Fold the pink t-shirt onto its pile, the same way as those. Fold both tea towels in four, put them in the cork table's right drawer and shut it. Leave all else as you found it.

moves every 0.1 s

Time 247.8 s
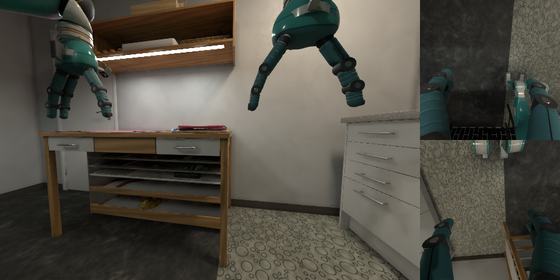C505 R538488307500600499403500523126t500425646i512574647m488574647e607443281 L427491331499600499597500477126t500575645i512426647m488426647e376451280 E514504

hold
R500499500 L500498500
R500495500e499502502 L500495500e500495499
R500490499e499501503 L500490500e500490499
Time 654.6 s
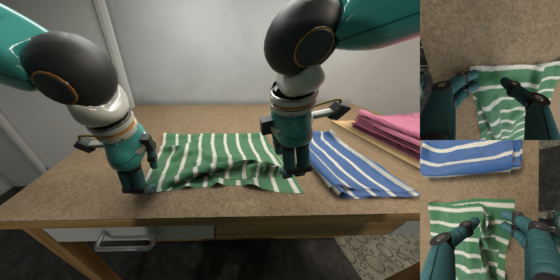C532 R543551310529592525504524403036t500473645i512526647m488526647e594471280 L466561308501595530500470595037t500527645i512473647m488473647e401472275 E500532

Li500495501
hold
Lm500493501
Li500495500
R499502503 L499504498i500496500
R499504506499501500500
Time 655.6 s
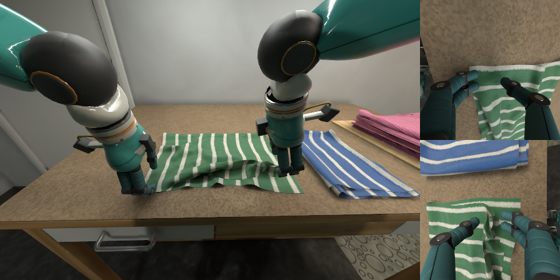C532 R543554314529593523503524403036t500473645i512526647m488526647e592473280 L466561307500596530500470596037t500527645i512472647m488474647e400472275 E500532

R499506507
R499506506 Li500499500
R500507506500500499500
R500507506 Li500500501m500494501
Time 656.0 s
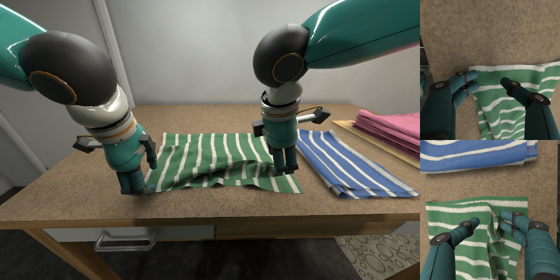C532 R542556317529593524503524403036t500473645i512526647m488526647e590474281 L466561307500596530500470596037t500527645i512472647m488473647e400472275 E500532

R500507506
R500507505 Li500501501
R500505503
Lm500495501
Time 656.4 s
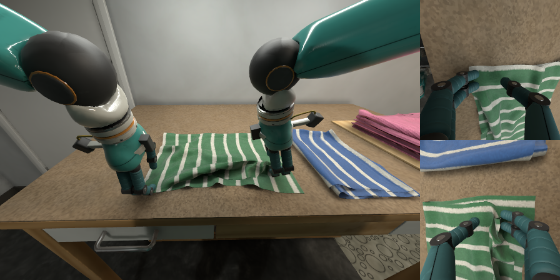C532 R542559319530593523503523403036t500473645i512526647m488526647e589476281 L466561307500596530500470596037t500527645i512473647m488473647e400472275 E500532

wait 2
R501501501 Li500500499
hold
R500502500
R500502500 Lm500495501
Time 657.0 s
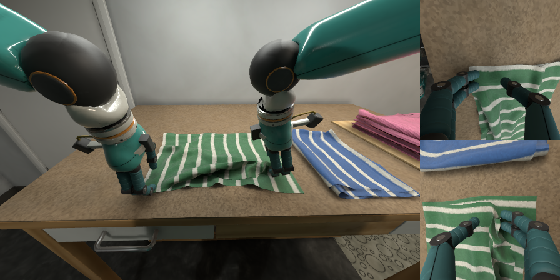C532 R543559319530592524503524403036t500473645i512526647m488526647e589476281 L466561307500596529500471596036t500527645i512474646m488473647e400472275 E500532

hold
R500501500 Lm500496501
R500501500
R500501500
R500501500
hold
R500501500
hold
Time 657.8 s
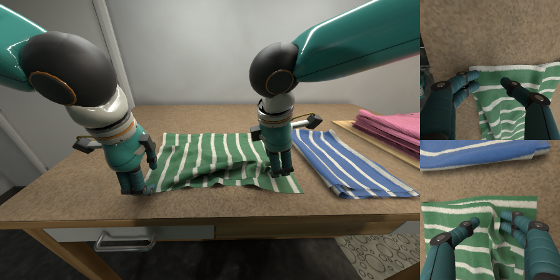C532 R543560319530592524503524403036t500473645i512526647m488526647e589477281 L466561307500596529500471596036t500527645i512474646m488474646e400472275 E500532

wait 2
R500500501
R500500502
R500500503
R500501503
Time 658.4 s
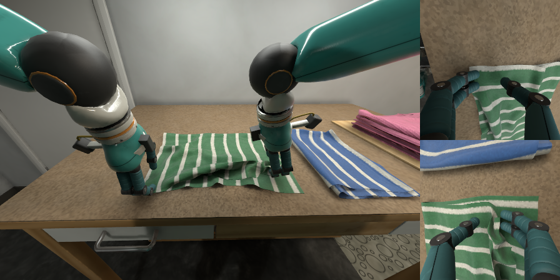C532 R543560320530592523503524403036t500473645i512526647m488526647e589477281 L466561307500596529500471596036t500527645i512474646m488474646e400472275 E500532

R500502502 Lm500497502
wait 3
Lm500496501
hold
hold
R501501500
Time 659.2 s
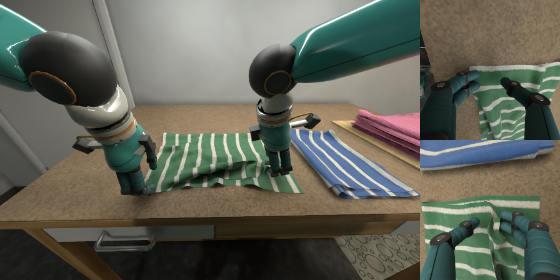C532 R543560320530593523503523403036t500473645i512526647m488526646e589477281 L466561307500596529500471596036t500527645i512474646m488474647e400472275 E500532

R502501498m500500501
R503501496
R504500495
R505500496
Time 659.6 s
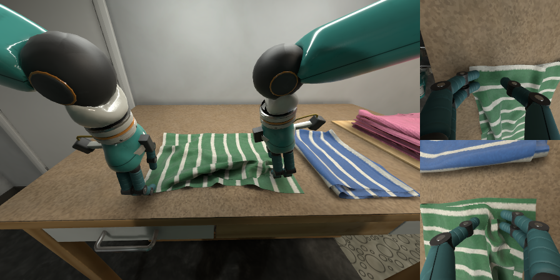C532 R544560319530592524503524403035t500473645i512526647m488525647e590477281 L466561307500596529500471596036t500527645i512474646m488474647e400472275 E500532

R505501496 Lm500495500
R504501495
R504500495m500503500
R504500496
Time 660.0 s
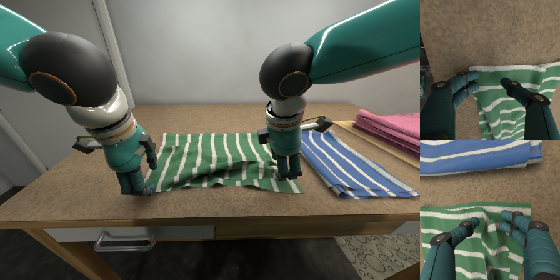C532 R546560317530592524503524403036t500473645i512526647m488525647e592476280 L466561307500596529500471596036t500527645i512474646m488474646e400472275 E500532

R504501496
R503501496
R503501495m500503501
R504501495
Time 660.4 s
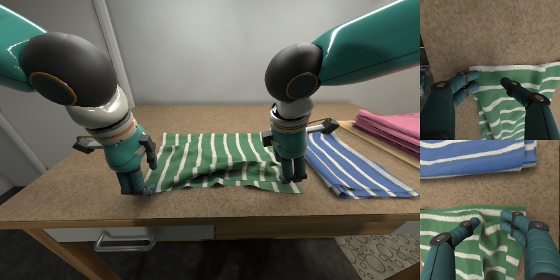C532 R547560315530593524503524403036t500473645i512526647m488525646e594476279 L466561307500596529500471596036t500527645i512474646m488473646e400472275 E500532

R505500496 Li500501501m500496502
R504500496
hold
hold
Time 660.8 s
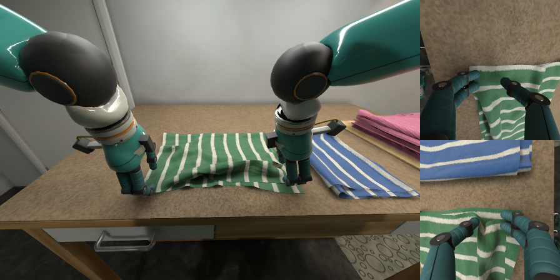C532 R549560313530592523503524403036t500473645i512526647m488526647e596476278 L466561307500596529500471596036t500527645i512475647m488474647e400472275 E500532

Rm500503501 Lm500496501
hold
R500501500
R501501497
R503501495m500504501 Li500499499
R504501494
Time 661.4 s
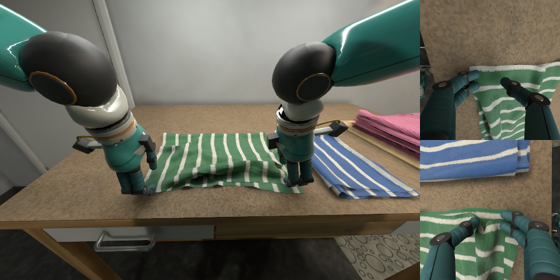C532 R549560312530593524503524403036t500473645i512526647m488525647e597476278 L466561307500596529500471596035t500527645i512475647m488474647e400472275 E500532

R504501494
R503501495
R503502495
R503502494m500505500
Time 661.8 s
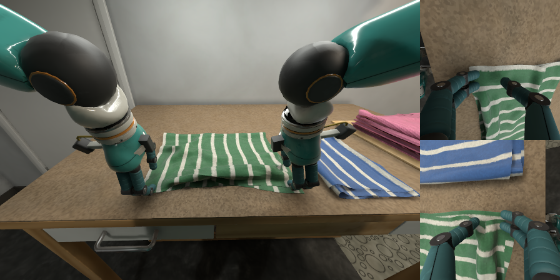C532 R550560310530593524503524403035t500473645i512526647m488524646e598476277 L466561307500596529500471596036t500527645i512474646m488474647e400472275 E500532

R504501493
R504501494m500507501
R503501495
R503501495
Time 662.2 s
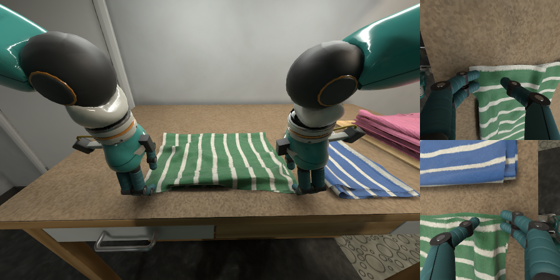C532 R552560307530593524503524403036t500473645i512526647m488526646e600476276 L466561307500596529500471596036t500527645i512474646m488474647e400472275 E500532

R503501495
hold
R501502499
Rm500505502
hold
Rm500506502
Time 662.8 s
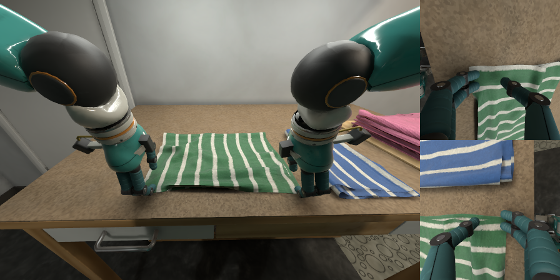C532 R552560306530593523503524403036t500473645i512526647m488526646e601475276 L466561307500596529500471596036t500527645i512474646m488474647e400472275 E500532

R501497500t500497500i500503500m500509502 L499498500t500503500i500497500m500493501
R501487500m500510502 L499488500m500492501
R500478501501500502500m500509501 L500478500
R499476501501499506500i500501500m500499499 L500476500m500500499
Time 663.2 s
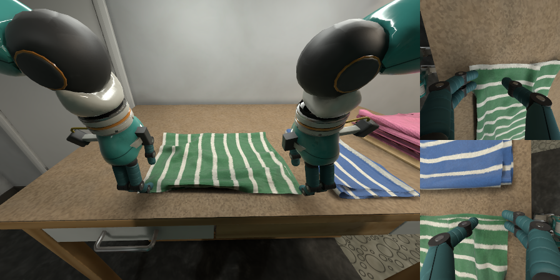C532 R552555306529593524503524403044t500470645i512529647m488534648e602472275 L465556307500596530500470596043t500530645i512471646m488467648e399469274 E500532

R499479499500498509500m500495499 L499479500m500503499e498484499
R496481500500498512500 L498481501m500504499e497484498
R494483501500498514500 L496483500
R491484500500498515500m500498499 L495484500
